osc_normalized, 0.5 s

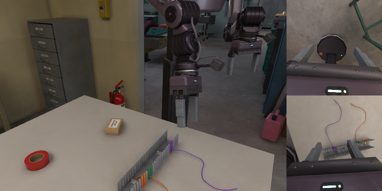R 662 -383 975, 35 -9 -93, 53 -80 28, 70. L 444 -8 1008, 0 0 -100, 0 -100 0, 110. Camera 1087 -657 1277, -86 30 -42, 33 94 -1

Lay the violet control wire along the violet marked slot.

done
